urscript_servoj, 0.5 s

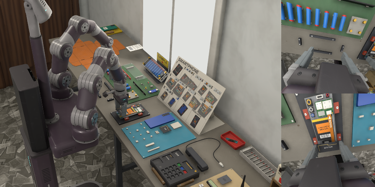R joints -41 29 30 91 0 30 40, 362 71 49, 0 0 -100, 1 -100 0, 71. L joints 25 14 31 93 0 41 -24, 407 349 134, 0 0 -100, 0 -100 0, 94. Torso joints 680. Base. Camera -323 -1472 1354, 38 72 -58, 89 -46 0
servoj([-0.7093, 0.5042, 0.5164, 1.5932, 0.0012, 0.5291, 0.6948]) # right
rq_move(63) # right
servoj([0.4292, 0.2433, 0.5445, 1.6299, -0.0029, 0.7236, -0.4271]) # left
rq_move(0) # left
set_torso([0.680])
set_base([0.000, 0.000, 0.0000])

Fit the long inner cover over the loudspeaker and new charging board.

servoj([-0.7107, 0.5212, 0.5218, 1.5823, 0.0059, 0.5150, 0.6923]) # right
rq_move(90) # right
servoj([0.4298, 0.2438, 0.5444, 1.6295, -0.0020, 0.7239, -0.4283]) # left
set_base([0.000, 0.000, 0.0004])
